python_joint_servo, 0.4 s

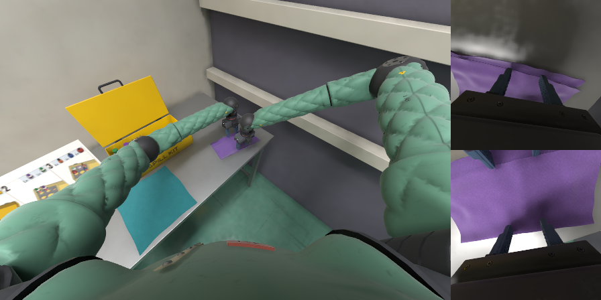R joints 91 37 -126 105 -107 51 -134, 723 -166 30, 10 5 -99, 48 -88 0, 57. L joints 58 9 -72 70 -118 90 84, 829 -115 29, -11 -5 -99, 48 -88 -1, 57. Torso joints 801. Base. Head -5 52. Camera 144 -10 752, 61 -5 -79, -9 -100 0
right.servo_j([1.580, 0.654, -2.198, 1.831, -1.862, 0.886, -2.344])
right.gripper.move(0.057)
left.servo_j([1.005, 0.156, -1.249, 1.215, -2.056, 1.576, 1.465])
left.gripper.move(0.057)
torso.move(0.801)
base.move(0.000, 0.000, 0.000)
head.move(-0.090, 0.905)

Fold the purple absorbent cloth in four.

right.servo_j([1.546, 0.643, -2.197, 1.803, -1.886, 0.868, -2.336])
right.gripper.move(0.053)
left.servo_j([0.992, 0.147, -1.258, 1.181, -2.066, 1.549, 1.450])
left.gripper.move(0.053)
